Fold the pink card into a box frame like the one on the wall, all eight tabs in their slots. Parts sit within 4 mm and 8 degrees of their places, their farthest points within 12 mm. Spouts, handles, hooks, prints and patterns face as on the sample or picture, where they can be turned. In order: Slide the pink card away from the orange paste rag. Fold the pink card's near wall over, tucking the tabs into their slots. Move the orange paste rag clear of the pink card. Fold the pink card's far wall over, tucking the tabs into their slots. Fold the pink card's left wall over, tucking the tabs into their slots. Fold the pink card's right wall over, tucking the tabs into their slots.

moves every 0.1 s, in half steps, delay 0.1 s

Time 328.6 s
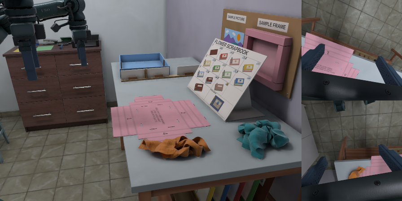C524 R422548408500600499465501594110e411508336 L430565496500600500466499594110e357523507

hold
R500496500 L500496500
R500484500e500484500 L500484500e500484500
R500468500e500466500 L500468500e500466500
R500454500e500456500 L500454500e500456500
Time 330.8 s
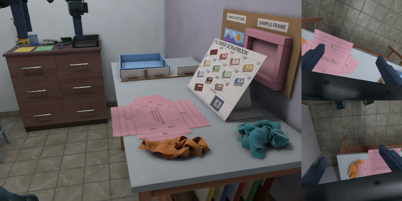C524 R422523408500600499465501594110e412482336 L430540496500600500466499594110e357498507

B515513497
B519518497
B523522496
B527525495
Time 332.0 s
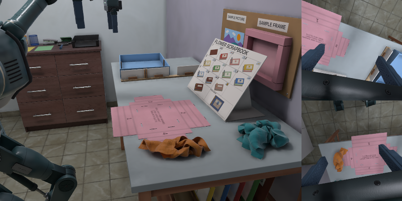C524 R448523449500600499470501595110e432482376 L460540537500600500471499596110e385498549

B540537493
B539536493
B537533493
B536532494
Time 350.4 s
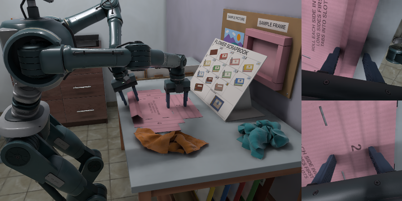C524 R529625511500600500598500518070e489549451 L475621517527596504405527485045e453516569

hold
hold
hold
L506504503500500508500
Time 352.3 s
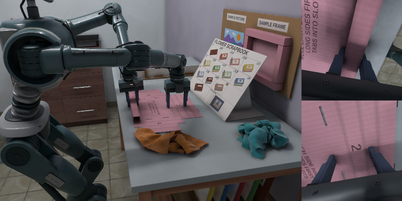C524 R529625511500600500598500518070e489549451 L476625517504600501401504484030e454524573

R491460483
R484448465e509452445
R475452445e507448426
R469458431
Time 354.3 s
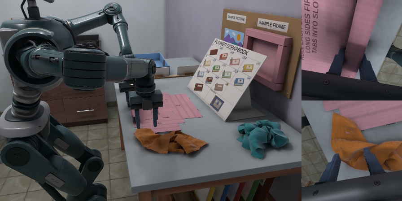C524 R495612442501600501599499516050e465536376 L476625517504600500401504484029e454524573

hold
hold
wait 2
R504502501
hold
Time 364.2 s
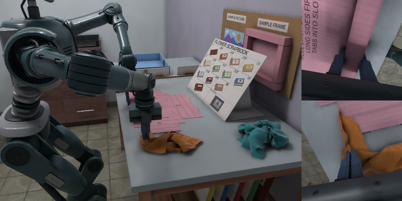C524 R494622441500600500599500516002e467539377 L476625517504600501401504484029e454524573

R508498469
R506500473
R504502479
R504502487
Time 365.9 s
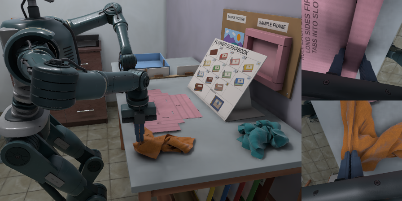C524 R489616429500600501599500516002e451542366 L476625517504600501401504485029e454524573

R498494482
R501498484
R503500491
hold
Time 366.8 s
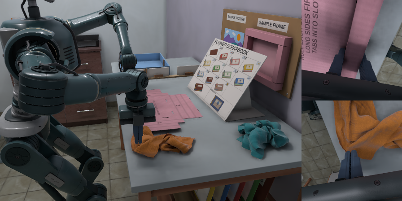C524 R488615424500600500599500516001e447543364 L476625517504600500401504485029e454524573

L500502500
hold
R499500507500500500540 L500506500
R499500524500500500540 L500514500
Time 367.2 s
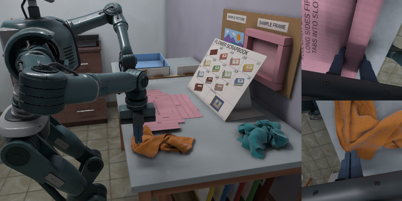C524 R488615424500600500599500516002e447543364 L476625517504600500401504485029e454524573

R498498545500500500540 L500520500
R499498562500500500540
R499500571501500501539
R499504574
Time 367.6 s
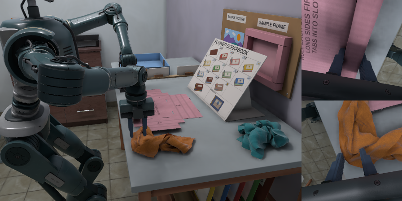C524 R487614435500600500599500516038e455541368 L476625517504600501401504485029e454524573

R499508568e562484554
R500512561
R501512551
R501510542
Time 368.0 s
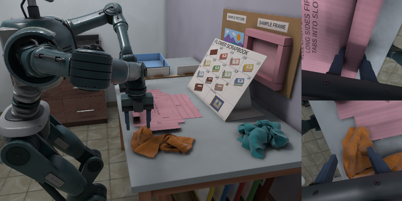C524 R487616449500600500599500516064e468537379 L476625517504600501401504485029e455524573

R501508528
R500504514
hold
hold
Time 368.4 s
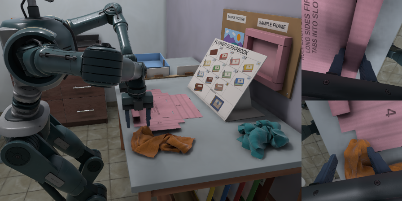C524 R487617454500600500599500516064e473538385 L476625517504600501401504485029e455524573

R501514499500498500520
R503526500
R503532500
R501530499
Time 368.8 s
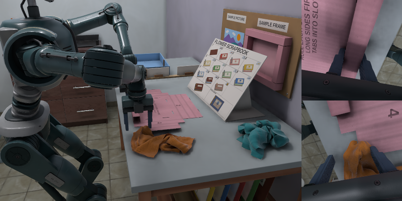C524 R487620454500600500599500517080e474539385 L476625517504600501401504485029e455524573

R500526500
R500520500
hold
hold
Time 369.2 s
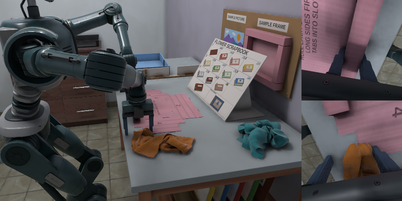C524 R487624454501600500599499517084e475541386 L476625517504600501401504485029e455524573

R500508500500500503486
hold
hold
hold
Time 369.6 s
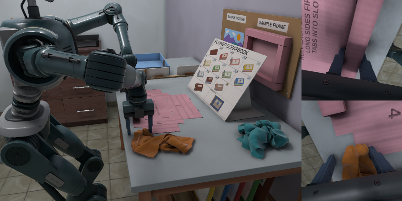C524 R488624454502600501599498516071e475541386 L476625517504600501401504485029e455524573

R494506500499500504485
hold
hold
hold
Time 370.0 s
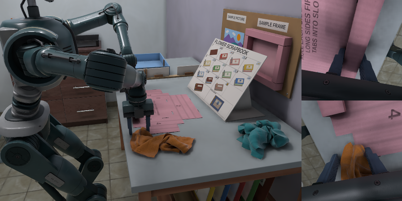C524 R487624454502600500599498516056e475541386 L476625517504600501401504486030e455524573

R497506500499498504490
R497506500499498504490
R494506500500500503495
R504504501500500500500 L503502500500500500500
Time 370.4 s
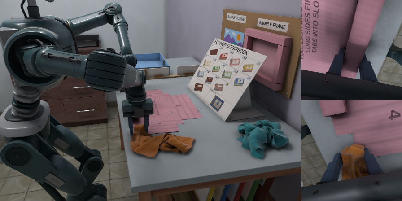C524 R487624454501600500599499517042e475541386 L476625517504600501401504486030e455524573

R503502500
hold
hold
L500502500
R500500500 L500504500
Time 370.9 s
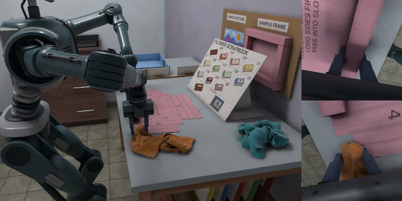C524 R487624454501600500599499517042e475541386 L477625517504600501401504486030e454524573

R500496500 L500512500
R500494500500500500496 L500518500
R501496501
hold
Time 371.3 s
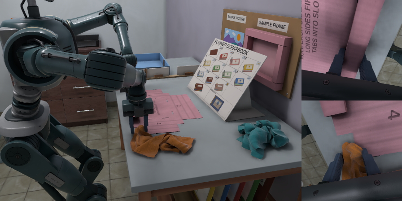C524 R487623454501600500599499517038e475540386 L477625517504600501401504486030e455524573

hold
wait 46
R501502499499500501493
hold
hold
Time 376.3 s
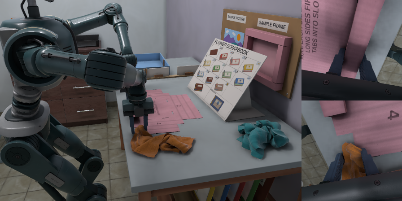C524 R487623454501600500599499517034e475540386 L477625517504600501401504486030e455524573

R501500501
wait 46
R500502500500500500492
hold
hold
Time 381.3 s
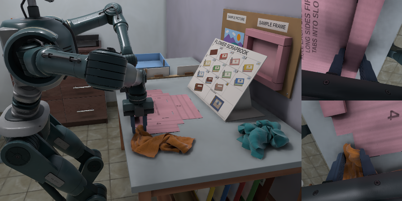C524 R487623454501600499599499517031e475540386 L477625517504600501401504486030e455524573

hold
R503502500500500500494
hold
hold
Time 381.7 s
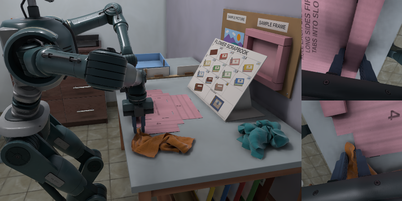C524 R487623454501600499599499517017e475540386 L477625517504600501401504486030e455524573

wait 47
R500500500501500501493
hold
R501500501500500500500
hold
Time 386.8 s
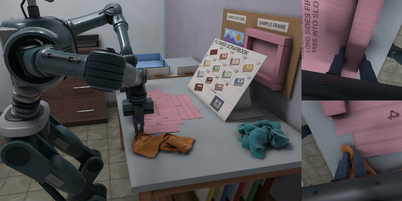C524 R487623454501600500599499517010e475540386 L477625517504600501401504486030e455524573

R503502500
hold
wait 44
R500502500500500500495
R500502500500500500495
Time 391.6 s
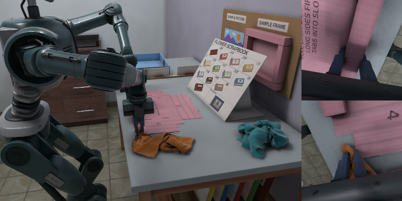C524 R487623454501600500599499517010e475540386 L477625517504600501401504486030e455524573

R500502500500500500495
hold
hold
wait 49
R493500499
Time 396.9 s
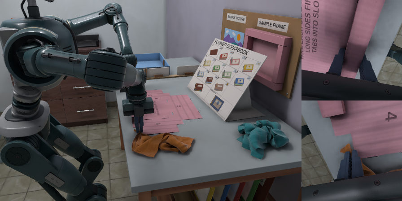C524 R488623455502600500599498517003e475540386 L477625517504600501401504487030e455524573

R487498496
R481496493
R480492489
R483486483
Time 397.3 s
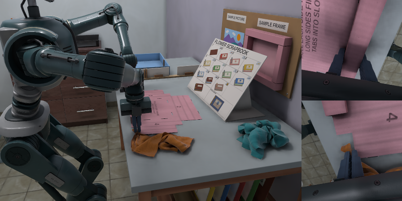C524 R485622454502600500599498517003e474540385 L477625517504600500401504488030e455524573

R485480478
R491474472
R501472473
R511472471
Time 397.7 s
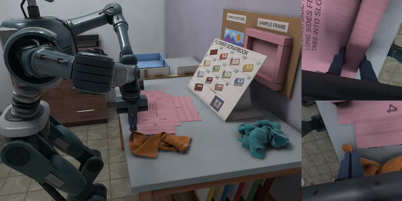C524 R482617449502600500599498517002e469539380 L477625516504600501401504488031e455524573

R513474471
R515478473
R515484478
R510492487
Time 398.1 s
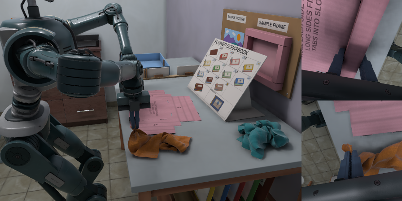C524 R485612443501600500599499517002e463539374 L477625516504600501401504488031e455524573

hold
hold
hold
R519484485
R540464469
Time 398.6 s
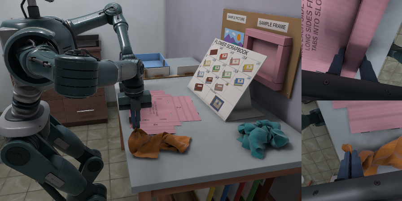C524 R486611442501600500599499517002e462538373 L477625516504600501401504488031e455524573

R556450456
R560446452
R565440452
R568438452e494484497
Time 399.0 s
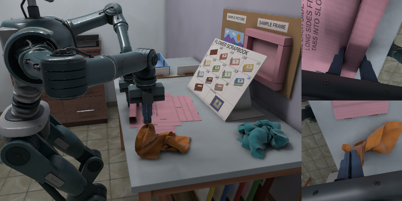C524 R498599432501600500599499517002e457537370 L477625516504600501401504488031e455524573

R568438457e504476507
R571438463
R573438467
R574436471
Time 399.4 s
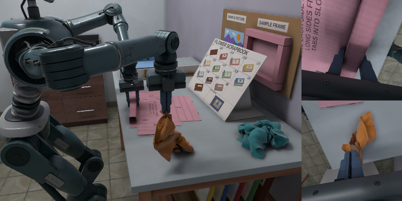C524 R513585423500600500599500517002e458533371 L477625516504600501401504488031e455525573

R574434477
R575432483
R572434488499500499500
R571434495
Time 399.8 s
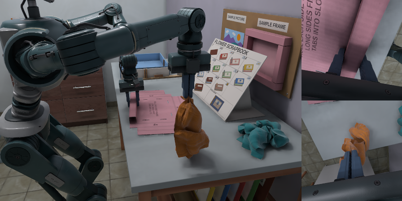C524 R526572418500600500599500517002e465528378 L477625516504600501401504488031e455525573

R562438501
R552448506
R541460506500500497500
R528474505
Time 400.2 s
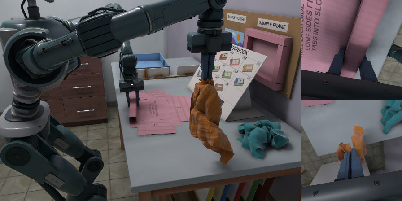C524 R540558419500600500599500517002e473521389 L477625516504600501401504488031e455525573

R517486502
hold
hold
hold
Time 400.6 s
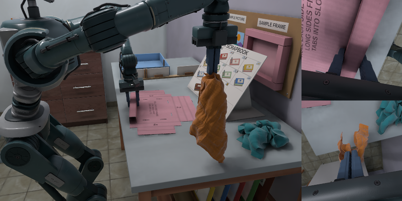C524 R543555419501600500599499517002e475519394 L477625516504600501401504488031e455525573

hold
hold
hold
hold
